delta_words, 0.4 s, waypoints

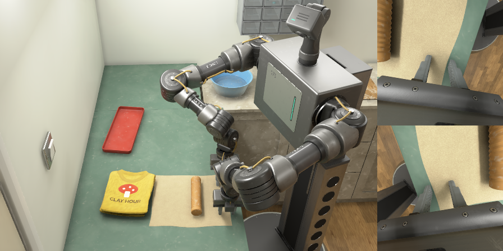R 135 1218 1154, -1 98 -21, -100 -1 -2, 37. L 136 1218 1009, -2 98 21, 100 1 2, 37. Base. Camera 1233, 0 63 78, 100 0 0

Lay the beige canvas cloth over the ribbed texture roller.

R left 5 down 3 tipright 1 close 15 L left 5 down 4 tipright 1 close 15 B500500500
